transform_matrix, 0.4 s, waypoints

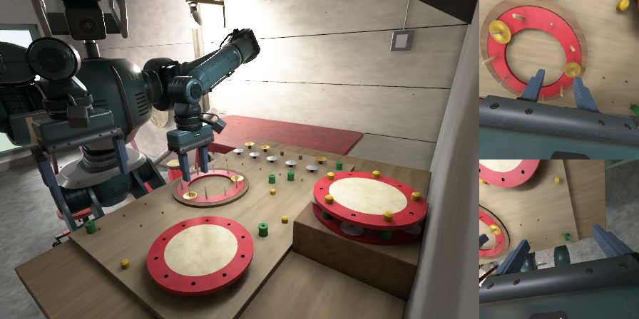R 375 -198 164, 0 0 -100, 0 -100 0, 110. L 378 39 82, 0 -1 -100, 0 -100 1, 50. Base. Camera 869 -348 376, -60 69 -40, 77 64 -5
right matrix: 1.000 0.000 -0.001 0.375 0.000 -1.000 0.002 -0.198 -0.001 -0.002 -1.000 0.164; gripper: 0.110
left matrix: 1.000 0.002 0.000 0.378 0.002 -1.000 -0.006 0.039 0.000 0.006 -1.000 0.082; gripper: 0.050
base: 0.000 0.000 0.000

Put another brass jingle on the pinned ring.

right matrix: 1.000 0.000 -0.001 0.375 0.000 -1.000 0.001 -0.198 -0.001 -0.001 -1.000 0.164
left matrix: 1.000 0.001 0.000 0.367 0.001 -1.000 -0.005 0.183 0.000 0.005 -1.000 0.089
